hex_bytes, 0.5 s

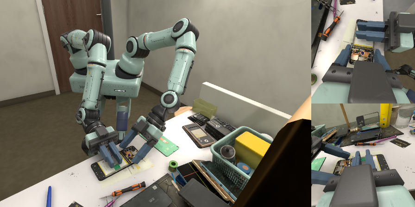R -92 447 406, 61 19 -77, -78 0 -62, 18. L -52 456 456, -58 68 -46, -62 0 78, 72. Camera 477, 4 49 87, 100 -8 0

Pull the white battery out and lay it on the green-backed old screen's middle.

7B4800804800800800A7680080080080080080051F
